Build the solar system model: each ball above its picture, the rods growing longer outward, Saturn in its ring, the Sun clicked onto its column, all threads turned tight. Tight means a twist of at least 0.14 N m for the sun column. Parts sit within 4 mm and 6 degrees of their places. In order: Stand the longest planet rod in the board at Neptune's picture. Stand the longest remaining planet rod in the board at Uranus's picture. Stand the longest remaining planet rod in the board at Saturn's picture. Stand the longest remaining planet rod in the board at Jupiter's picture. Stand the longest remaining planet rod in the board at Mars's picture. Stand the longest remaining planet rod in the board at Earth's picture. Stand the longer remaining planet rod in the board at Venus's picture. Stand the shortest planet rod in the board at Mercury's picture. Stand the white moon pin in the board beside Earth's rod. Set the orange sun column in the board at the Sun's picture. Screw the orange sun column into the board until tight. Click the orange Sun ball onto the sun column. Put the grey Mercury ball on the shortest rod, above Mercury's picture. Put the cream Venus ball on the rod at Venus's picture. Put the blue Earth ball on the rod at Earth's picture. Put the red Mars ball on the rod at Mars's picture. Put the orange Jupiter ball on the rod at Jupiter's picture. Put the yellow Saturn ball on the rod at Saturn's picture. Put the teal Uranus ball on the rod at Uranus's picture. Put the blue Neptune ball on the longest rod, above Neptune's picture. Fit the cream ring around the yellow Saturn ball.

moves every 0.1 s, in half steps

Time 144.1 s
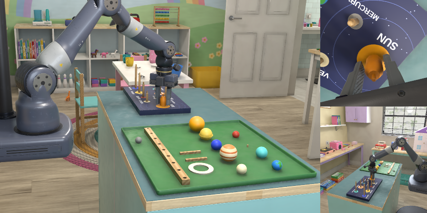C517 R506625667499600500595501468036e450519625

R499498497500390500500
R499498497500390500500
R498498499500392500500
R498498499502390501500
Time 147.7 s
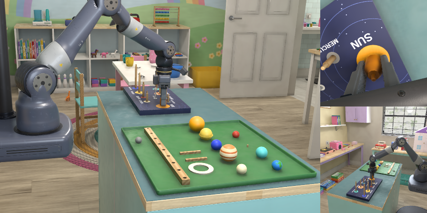C517 R506625667500600500495500400027e450519625

R498500499500608500500
R498500499500610500500
R498500499500610500500
R498500499502612501500
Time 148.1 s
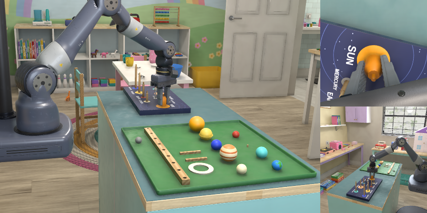C517 R506625667500600500424499435027e450519625

R498500499502610501500
R498500499500610500500
R498500499500610500500
R498500499500608500500
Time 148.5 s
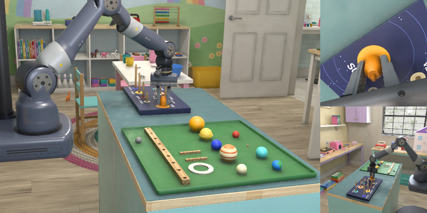C517 R506625667499600500401499512027e450519625

R498500499500610500500
R498500499500610500500
R498500499500610500500
R498500499500610500500
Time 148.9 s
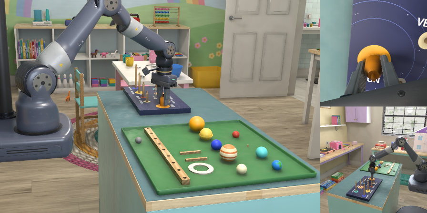C517 R506625667499600499441500581027e450519625

R498500499500610500500
R498500499500612500500
R498500499501610498500
R498500499501610498500
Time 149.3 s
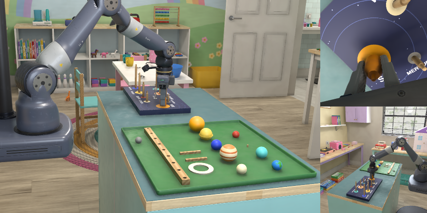C517 R506625667500600499520501598027e450519625

R498500499502608501500
R498500499502610501500
R498500499500610500500
R499500497500610500500
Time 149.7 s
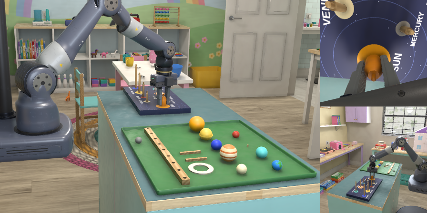C517 R506625667499600500585501553027e450519625

R498500499500610500500
R498500499500610500500
R498500499500610500500
R499500497500610500500
